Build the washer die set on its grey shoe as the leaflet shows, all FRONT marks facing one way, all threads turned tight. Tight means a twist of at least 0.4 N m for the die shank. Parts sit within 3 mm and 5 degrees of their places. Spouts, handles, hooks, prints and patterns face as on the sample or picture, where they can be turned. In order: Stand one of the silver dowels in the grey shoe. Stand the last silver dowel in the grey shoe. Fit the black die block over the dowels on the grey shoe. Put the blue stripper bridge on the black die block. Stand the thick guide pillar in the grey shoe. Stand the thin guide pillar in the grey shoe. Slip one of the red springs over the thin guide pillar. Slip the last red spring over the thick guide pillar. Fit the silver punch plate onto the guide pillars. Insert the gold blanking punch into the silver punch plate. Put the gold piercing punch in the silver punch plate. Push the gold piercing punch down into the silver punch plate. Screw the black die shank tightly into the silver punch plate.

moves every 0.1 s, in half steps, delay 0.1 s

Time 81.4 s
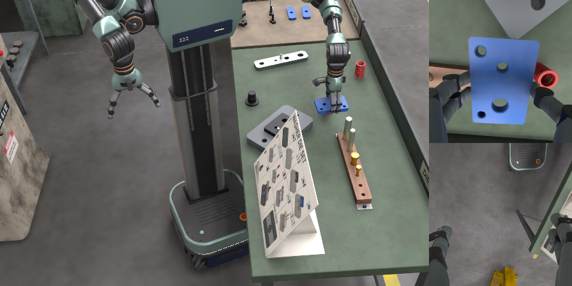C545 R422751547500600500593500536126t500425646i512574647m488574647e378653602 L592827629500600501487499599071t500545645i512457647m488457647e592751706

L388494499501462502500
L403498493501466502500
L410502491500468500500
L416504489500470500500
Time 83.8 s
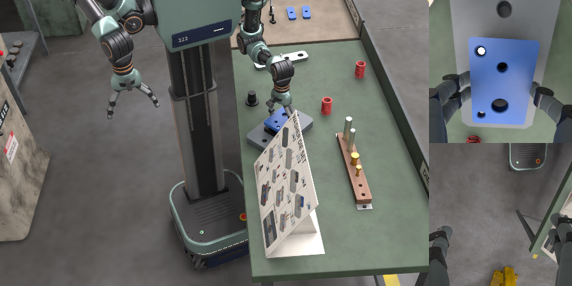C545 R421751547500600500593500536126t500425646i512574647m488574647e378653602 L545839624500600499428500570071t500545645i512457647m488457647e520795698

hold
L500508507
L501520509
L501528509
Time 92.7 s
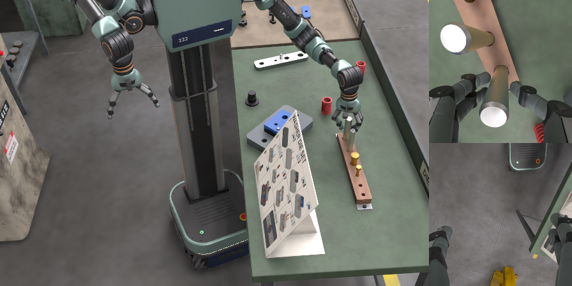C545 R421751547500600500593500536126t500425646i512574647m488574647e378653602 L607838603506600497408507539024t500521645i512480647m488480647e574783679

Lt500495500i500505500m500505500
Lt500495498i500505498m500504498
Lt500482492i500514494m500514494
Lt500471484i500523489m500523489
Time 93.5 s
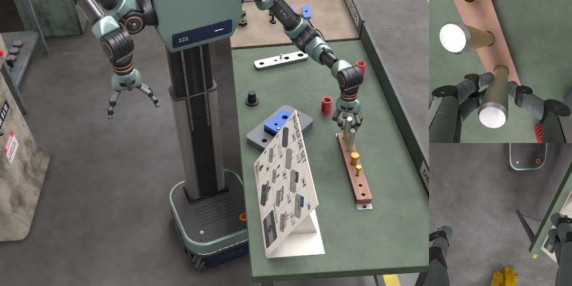C545 R421751547500600500593500536126t500425646i512574647m488574647e378653602 L607838603506600497408507539015t500516644i512484646m488484646e574783679

L498476501t500470483
L498454504
L493434519498496497500
L484430540497494492500
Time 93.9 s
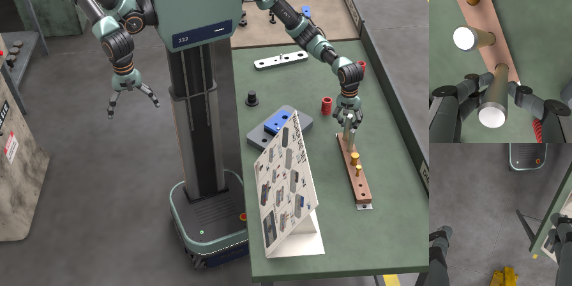C545 R421751547500600500593500536126t500425646i512574647m488574647e378653602 L607832604507600497408507539015t500516644i512484646m488484646e575782680

L457454568495498489500
L428488587493502490500
L404506589495508496500
L391508581497514502500
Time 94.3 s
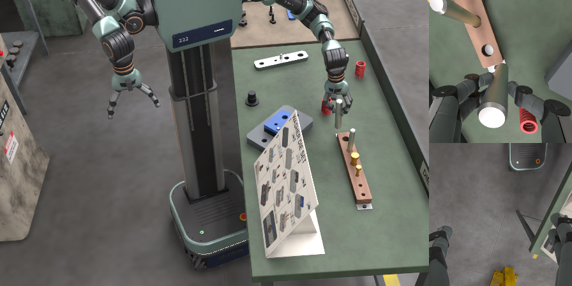C545 R422751547500600500593500536126t500425646i512574647m488574647e378654602 L597826618514599493409515537015t500516644i512484646m488484646e583769699

L385506573498520508500
L389500568503524512500
L395494566506528513500
L403488563507534510500
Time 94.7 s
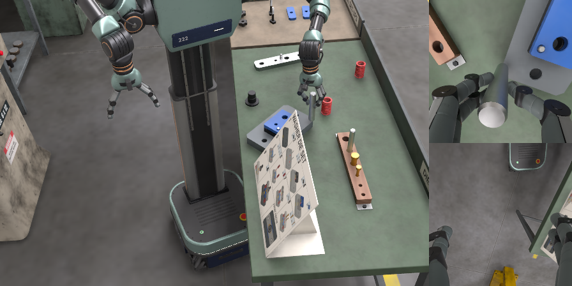C545 R421751547500600500593500536126t500425646i512574647m488574647e378653602 L574827633507599491414510551015t500516644i512484646m488484646e590750711

L434488549507536503500
L466492532505534497500
L490496517502522496500
L497496507
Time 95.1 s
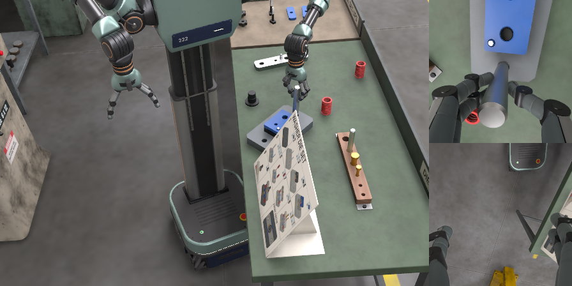C545 R421751547500600500593500536126t500425646i512574647m488574647e378653602 L562826642504600494429507570015t500516644i512484646m488484646e594740711

hold
hold
hold
hold
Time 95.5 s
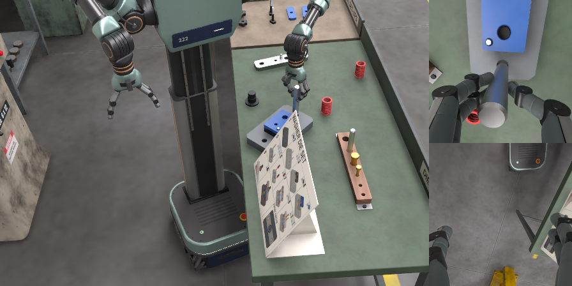C545 R421751547500600500593500536126t500425646i512574647m488574647e378653602 L562826642504600494430507571015t500516644i512484646m488484646e594738711

hold
L497498502
hold
hold
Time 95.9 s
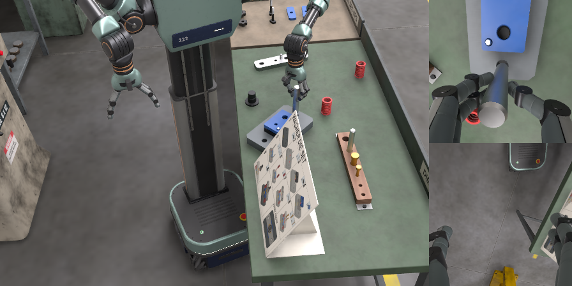C545 R421751547500600500593500536126t500425646i512574647m488574647e378653602 L562826642504600494430507571015t500516644i512484646m488484646e594740711

hold
L497506499499500498500
L497516499498500497500
L494520502
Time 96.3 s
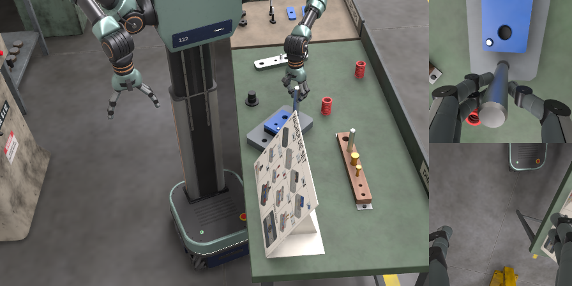C545 R422751547500600500593500536126t500425646i512574647m488574647e378653602 L562828642505600494430508571015t500516644i512484646m488484646e590744714

L495518503
L498518504
L501516502
L500508500
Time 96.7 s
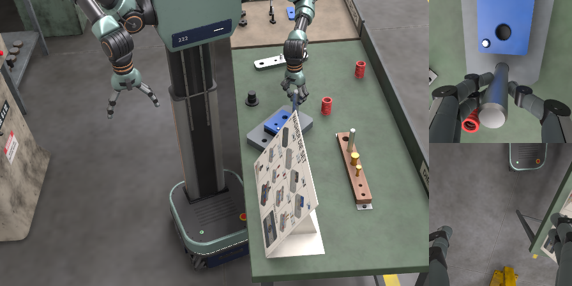C545 R421751547500600500593500536126t500425646i512574647m488574647e378653602 L562832642506600493430509571015t500516644i512484646m488484646e578758721

L501504502
hold
L501502504
hold
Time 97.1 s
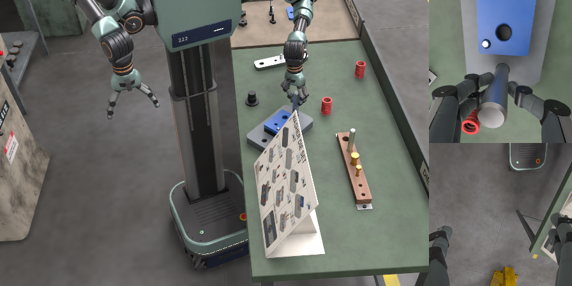C545 R421751547500600500593500536126t500425646i512574647m488574647e378653602 L562833642506600493430509571015t500516644i512484646m488484646e576760722

L499510503
L499518503
L501524504
L501522504
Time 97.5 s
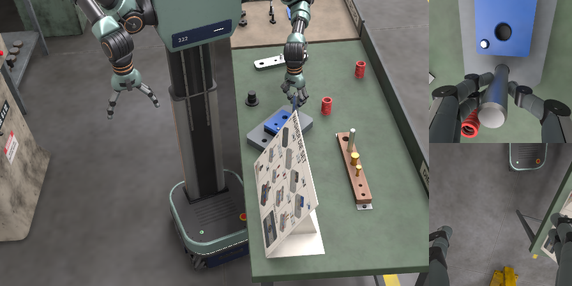C545 R421751547500600500593500536126t500425646i512574647m488574647e378653602 L562835642506600493430509571015t500516644i512484646m488484646e573762722

L499516503
hold
L501506504
Li500527487
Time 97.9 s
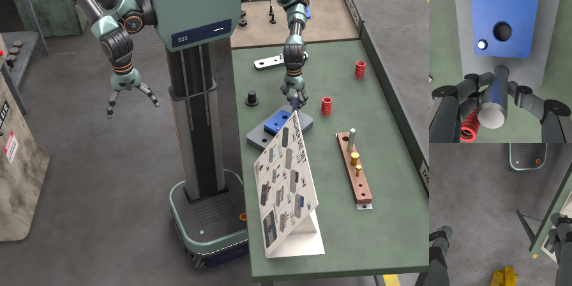C545 R421751547500600500593500536126t500425646i512574647m488574647e379653602 L562837642506600493430509571015t500515644i512484646m488484646e568766723

hold
L501508504t500477489i500521491m500519492
L499504503t500492497i500507498m500507498
L498500501t500501500i500499500m500499500
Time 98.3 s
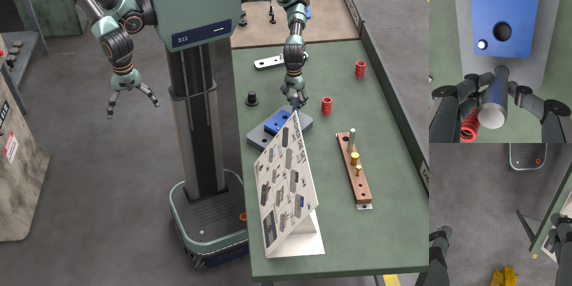C545 R421751547500600500593500536126t500425646i512574647m488574647e378653602 L562837642506600493430509571015t500516644i512483646m488484646e569766723

L498500501t500502500i500498500m500498500
L498496501t500503500i500497500m500497500
L500480500503500505500t500504500i500496500m500496500
L500460500510500510500t500507500i500494500m500494500
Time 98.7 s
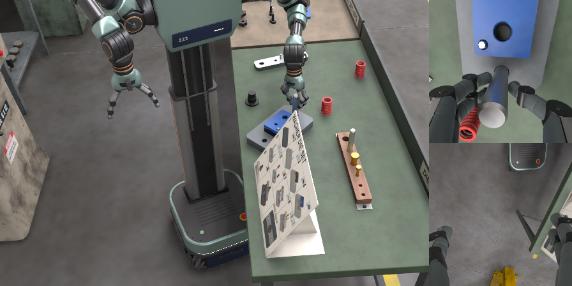C545 R421751547500600500593500536126t500425646i512574647m488574647e378653602 L562836642505600494430508571021t500519644i512480646m488481646e568766723

L502444499517500515500t500506501m500495500
L503436498521498517500i500497500
L510436490519494514500
L521440478512490507500
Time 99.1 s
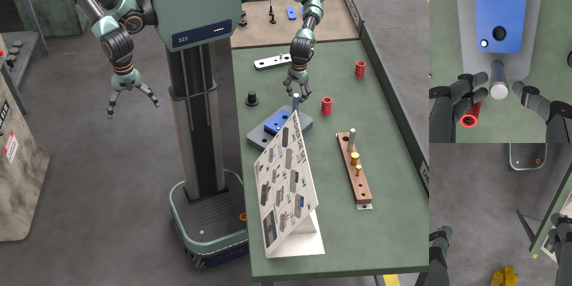C545 R421751547500600500593500536126t500425646i512574647m488574647e378653602 L562825641495600506429493570033t500525645i512476646m488476646e585754714

L541454450504484499500
L560470428498478494500
L570482411494476492500
L577488407494476492500
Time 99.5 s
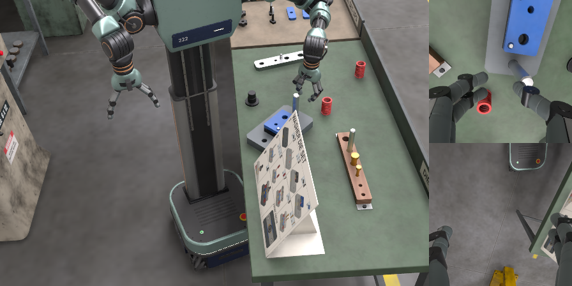C545 R421751547500600500593500536126t500425646i512574647m488574647e378653602 L572816629495600507421492560033t500525645i512476646m488475646e588759705

L581492402494478492500
L579496403496478491500
L579500403495478489500
L579502406493476490500
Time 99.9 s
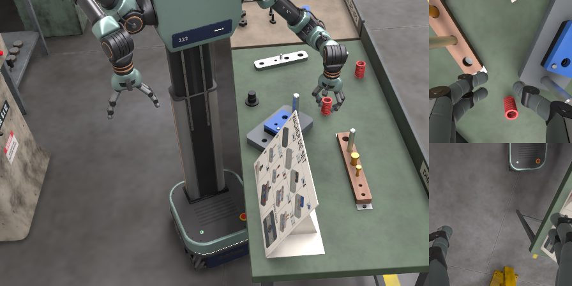C545 R421751547500600500593500536126t500425646i512574647m488574647e378653602 L589815609499600504411497546033t500525645i512476646m488475646e578778685

L576506410493476490500
L571512416493476490500
L551522439493480490500
L529528468494486492500
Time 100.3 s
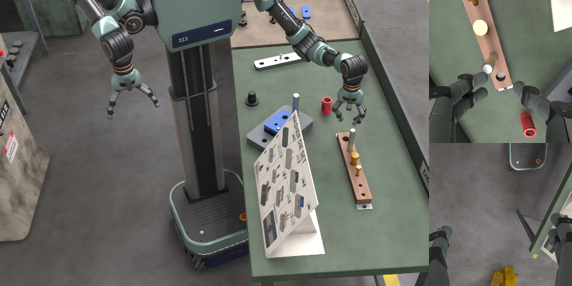C545 R421751547500600500593500536126t500425646i512574647m488574647e378653602 L605817590504600500405504531033t500525645i512475646m488475646e574782662

L510520490
hold
hold
L499500503
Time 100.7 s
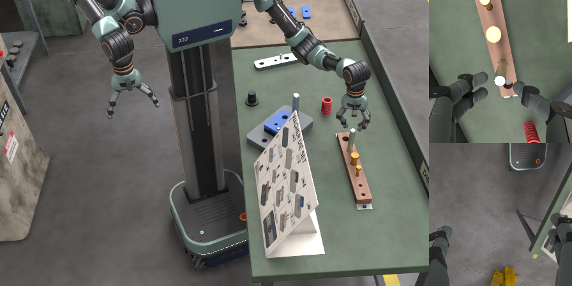C545 R421751547500600500593500536126t500425646i512574647m488574647e378653602 L607820587507600498404507526033t500525645i512476646m488475646e573782659

L498502501
L498518501
L499538503
L501550504
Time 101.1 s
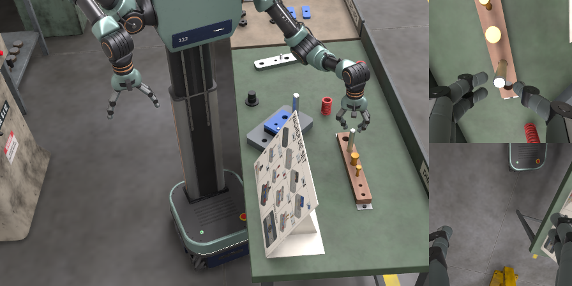C545 R421751547500600500593500536126t500425646i512574647m488574647e378653602 L607821587507600498404507527033t500525645i512476646m488475646e572782659

L501550504
L499548503
L498546501
L498534501
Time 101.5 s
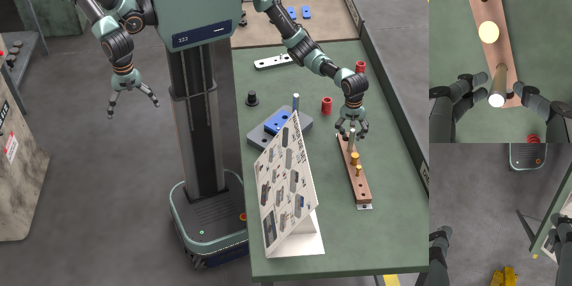C545 R421751547500600500593500536126t500425646i512574647m488574647e378653602 L607834587507600498404507527033t500525645i512476646m488475646e569785659

L498520501
hold
L499500503
hold
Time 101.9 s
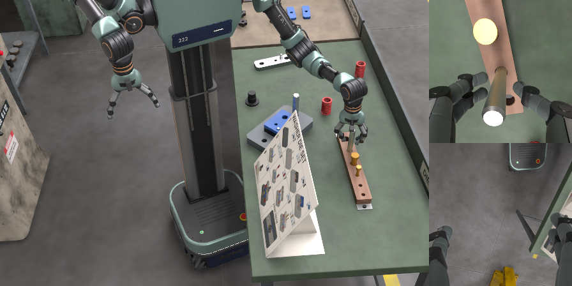C545 R421751547500600500593500536126t500425646i512574647m488574647e378653602 L607838587507600499404507527033t500525645i512476646m488475646e568786659

hold
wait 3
L501496502
hold
hold
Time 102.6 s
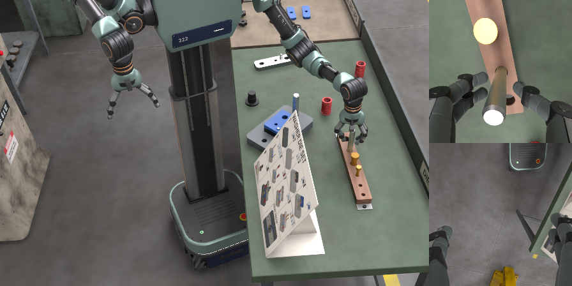C545 R421751547500600500593500536126t500425646i512574647m488574647e378653602 L607838587507600498404507527033t500525645i512476646m488475646e568786659

L498498501
hold
Lt500495500i500505500m500504500
hold
Lt500495500m500504500
Lt500495500i500505500m500504500
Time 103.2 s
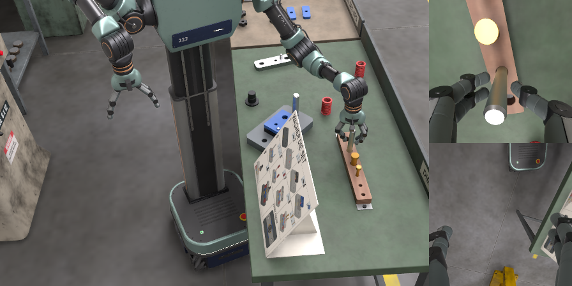C545 R421751547500600500593500536126t500425646i512574647m488574647e378653602 L607837587507600498404507527026t500521645i512479646m488478646e568785659

Lt500495500i500505500m500504500
Lt500495500m500504500
Lt500495500i500505500m500504500
Lt500495500i500505500m500504500
